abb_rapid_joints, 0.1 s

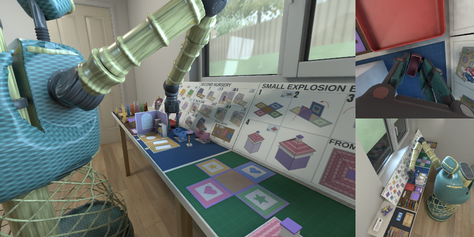R joints 142 49 24 136 -79 -53 27, 510 -263 23, -2 1 -100, 60 -80 -2, 34. Torso joints 440. Camera -195 -868 304, 76 61 -24, 62 -79 -5
MoveAbsJ [142.1,48.6,24.2,135.8,-78.9,-53.4,27.4], vmax, fine, tool0;
g_MoveTo 34.0;
Set_torso [440.2];

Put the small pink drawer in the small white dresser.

g_MoveTo 52.0;
